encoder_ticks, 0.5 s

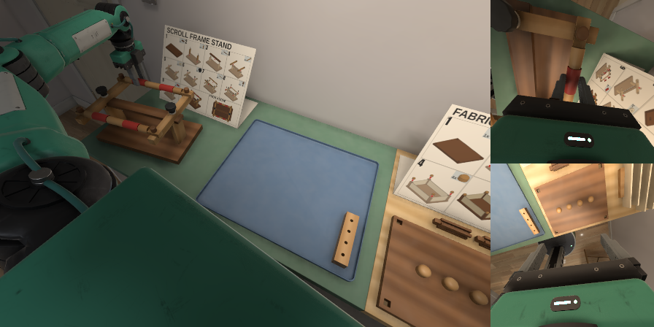R joints 117 65 -93 118 -70 103 -125, 462 -319 388, 0 0 -100, 0 -100 0, 110. L joints 72 81 -74 58 -92 85 -97, 481 815 173, 1 2 -100, 96 30 1, 25. Torso joints 666. Base. Head 37 53. Camera 114 46 649, 48 36 -80, 60 -80 0
3374,2788,986,3394,1251,3217,628,110,2864,2975,1201,2707,1005,3020,949,25,666,0,0,2048,2464,2649

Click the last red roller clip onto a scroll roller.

3374,2786,986,3393,1251,3217,629,110,2848,2969,1196,2698,1014,3000,945,1,666,0,0,2048,2463,2648
